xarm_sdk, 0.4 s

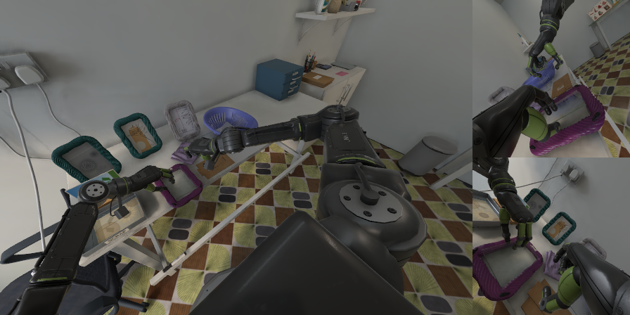R 510 -193 100, 26 12 -96, 87 41 29, 34, tips 15 13 110, 15 80 111, 6 44 75, -10 40 66, -21 39 60. L 525 -60 47, 6 -43 -90, -13 89 -43, 20, tips 15 -28 124, 24 -63 125, 6 -63 125, -10 -41 58, -22 -40 53. Base. Camera 85 -52 577, 53 -43 -73, -63 -78 0
right.set_servo_cartesian([509.5, -193.5, 99.7, 163.1, 0.0, 115.2])
right.set_gripper_position(302)
right.move_thumb(15.3, 13.0, 109.7)
right.move_index(15.4, 80.3, 110.8)
right.move_middle(6.2, 43.8, 74.6)
right.move_ring(-10.2, 40.1, 65.7)
right.move_little(-21.5, 38.6, 59.5)
left.set_servo_cartesian([525.1, -59.9, 47.3, -154.4, -0.3, -171.7])
left.set_gripper_position(180)
left.move_thumb(15.0, -27.8, 124.3)
left.move_index(24.1, -63.1, 124.7)
left.move_middle(5.9, -63.1, 124.9)
left.move_ring(-9.9, -40.5, 58.2)
left.move_little(-21.7, -39.8, 52.7)
base.move(0.0, 0.0, 0.0)

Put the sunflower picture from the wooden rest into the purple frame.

right.set_servo_cartesian([509.5, -193.6, 99.8, 163.1, 0.0, 115.2])
right.set_gripper_position(300)
right.move_thumb(15.4, 12.9, 109.6)
right.move_index(15.4, 80.4, 110.8)
right.move_middle(6.4, 43.7, 73.8)
right.move_ring(-10.3, 40.1, 65.7)
right.move_little(-21.2, 38.5, 59.5)
left.set_servo_cartesian([525.3, -56.7, 45.0, -158.4, -0.1, -171.6])
left.set_gripper_position(182)
left.move_thumb(15.0, -28.4, 123.9)
left.move_index(24.0, -64.7, 124.8)
left.move_middle(5.9, -64.3, 125.0)
left.move_ring(-10.1, -40.2, 63.3)
left.move_little(-20.7, -38.7, 59.4)
base.move(0.0, 0.1, 0.0)
